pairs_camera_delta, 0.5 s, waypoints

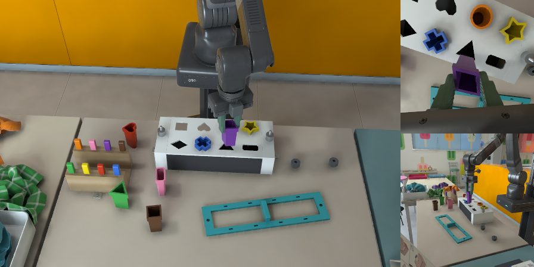R 81 -23 1288, 1 67 74, 93 -29 24, 34. Base. Camera 1125, 0 -67 -74

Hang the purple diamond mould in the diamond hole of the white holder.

position x=-146 y=-5 z=+30 rotation rx=-0.2 ry=-19.7 rz=-21.6 grip=-3 | base forward=+0 left=+0 turn_left=+0.0
